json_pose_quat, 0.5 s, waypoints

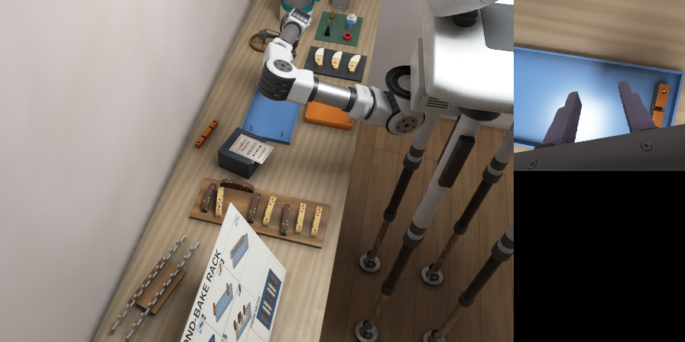R 645 -277 954, 34 10 -93, 29 -96 0, 45. Base. Camera 465 1083 2107, 10 -62 -77, -98 -18 2
{"arm": {"position": [0.645, -0.277, 0.954], "rotation": [0.025, -0.973, -0.147, -0.179], "gripper": 0.045}, "base": [0.000, 0.000, 0.000]}

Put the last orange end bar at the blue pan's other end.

{"arm": {"position": [0.707, -0.130, 1.004], "rotation": [0.076, -0.881, -0.443, -0.146]}}
